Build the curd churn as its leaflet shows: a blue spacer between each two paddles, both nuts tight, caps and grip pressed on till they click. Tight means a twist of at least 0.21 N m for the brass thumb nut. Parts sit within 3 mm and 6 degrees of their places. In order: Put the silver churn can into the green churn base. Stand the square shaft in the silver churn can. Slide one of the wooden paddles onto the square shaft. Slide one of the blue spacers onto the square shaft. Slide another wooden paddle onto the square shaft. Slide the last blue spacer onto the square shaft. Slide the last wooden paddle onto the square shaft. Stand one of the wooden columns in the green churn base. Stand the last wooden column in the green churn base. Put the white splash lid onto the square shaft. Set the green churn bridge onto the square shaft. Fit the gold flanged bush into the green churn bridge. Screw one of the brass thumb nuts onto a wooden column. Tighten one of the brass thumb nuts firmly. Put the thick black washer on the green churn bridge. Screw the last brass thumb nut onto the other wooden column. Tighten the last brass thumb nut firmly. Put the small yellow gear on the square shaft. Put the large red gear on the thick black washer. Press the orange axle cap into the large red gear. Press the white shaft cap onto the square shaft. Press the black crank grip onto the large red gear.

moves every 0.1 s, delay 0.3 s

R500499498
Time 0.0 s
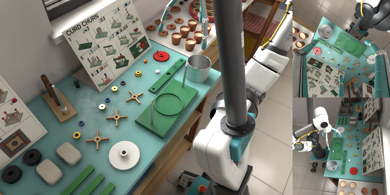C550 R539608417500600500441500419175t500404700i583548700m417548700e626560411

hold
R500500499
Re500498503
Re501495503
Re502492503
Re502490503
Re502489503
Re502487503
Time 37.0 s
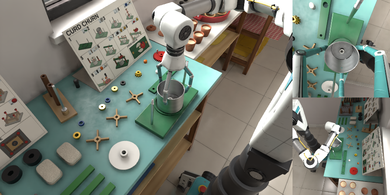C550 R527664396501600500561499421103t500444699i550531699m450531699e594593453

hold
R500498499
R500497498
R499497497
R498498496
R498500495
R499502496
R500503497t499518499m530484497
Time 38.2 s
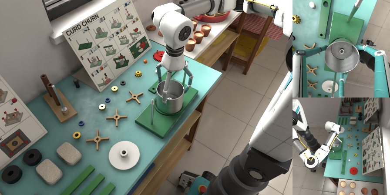C550 R526664396500600500561500420103t500444699i551531699m450531699e593593452

hold
R500498497t499519499i470488497m528484497
Rt499519499m530483497
hold
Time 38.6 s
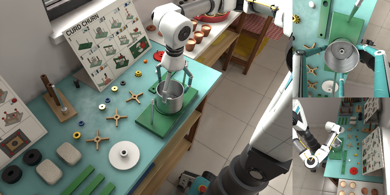C550 R526664396501600499561499420103t500443699i551530699m451531699e593593452

Rt499519499m529484497
R500498498500500501500
R501495499501500503500
R501493499
hold
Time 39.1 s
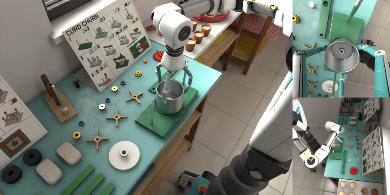C550 R526664396501600500561499421103t500443699i551530699m450531699e593593452

Rt499518499m528484497
hold
R500498499
hold
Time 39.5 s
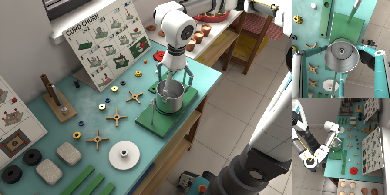C550 R526663396498600501561502421103t500444699i550531699m450531699e594593453

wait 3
R500499499t499518499m529485497
R500499500t499518499
Rt499518499
Rt499518499
Rt499518499
Rt499518499
Rt499518499i472486497
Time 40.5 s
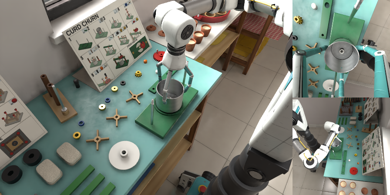C550 R526663396498600501561502421103t500444699i550531699m450531699e594592453

Rt499518499
R500500498t499518499
R500502498t499518499m530485497
R500504498500500501500t499518499
R501504499t499518499
R501504499t499518499
R501504499t499518499m529484497
Rt499518499
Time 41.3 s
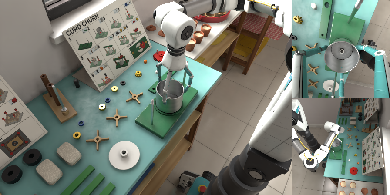C550 R526664396498600501561502421103t500444699i550531699m450531699e595593453

R500501499t499518499
Rt499518499
Rt499518499
Rt499518499
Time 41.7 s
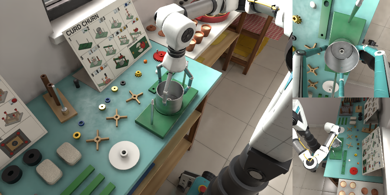C550 R526665396497600500561502421103t500444699i550531699m450531699e596594453

Rt499518499
R500500498t499514500i478490499m522488499
Rt500505500i493497500m508496500
Rt500499500i501500500m499500500
Rt500499500i501501500m499501500
Rt500498500i501501500m499501500
Rt500498500i501501500m498501500
Rt500493500i504502500m496502500
Rt500489500i509504500m491504500
Rt500492500i507502500m494502500
Ri503500500
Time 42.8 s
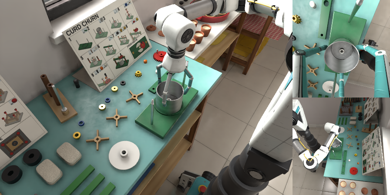C550 R526666396497600500561502421110t500440699i553533699m447533699e595594453

R501497499
R501488499
R501477499
R500463499
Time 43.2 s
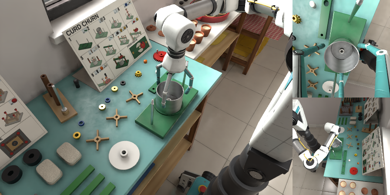C550 R526666396497600500561502421126t500431699i560535699m440535699e595594453

R500453498
R500446499
R500444498
R500449498
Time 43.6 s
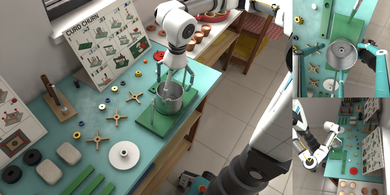C550 R526659396497600501561502420126t500431699i560535699m440535699e595590453

R501457498
R501472498
R500484499
hold
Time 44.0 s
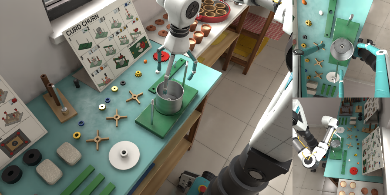C550 R526642396497600500561502421126t500431699i560535699m440535699e592583454

hold
R500498498500499500500
hold
hold
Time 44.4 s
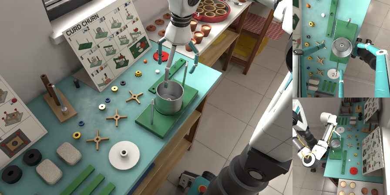C550 R526637396497600500561502421126t500431699i560535699m440535699e592582454

B500500501
B499501508
B496502522
B492504539
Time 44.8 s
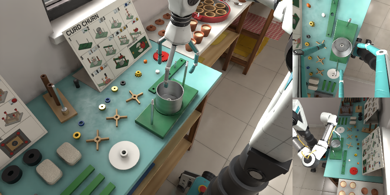C550 R526637396497600500561502421126t500431699i560535699m440535699e591582454

B490506552
B488507562
B487507569
B486507571
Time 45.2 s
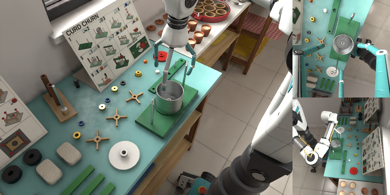C550 R521637389497600500568502426126t500431699i560535699m440535699e578582451

B487507568
B488506561
B490505551
B493504538
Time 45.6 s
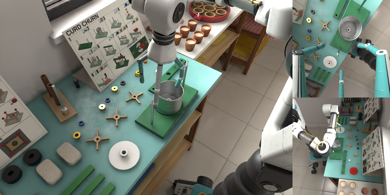C550 R510637369497600500581502441126t500431699i560535699m440535699e554582441

B496502522
B499501510
B500501513
B500501528
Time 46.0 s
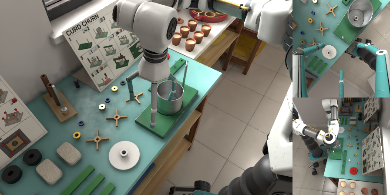C550 R506637354497600499588502453126t500431699i560535699m440535699e542582434

B499501544
B499502556
B500502565
B500502570
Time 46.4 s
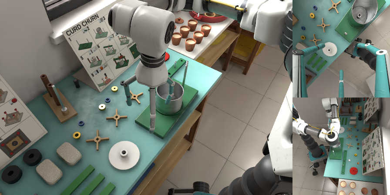C550 R503637349497600499591502459126t500431699i560535699m440535699e532582429

B499502570
B499502566
B499502558
B500501546
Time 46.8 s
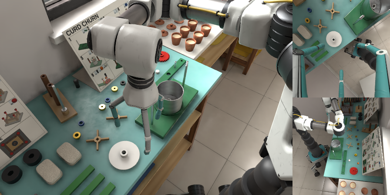C550 R497637332498600498597502475126t500431699i560535699m440535699e514582418

B500501532
B500500515
hold
R502499500
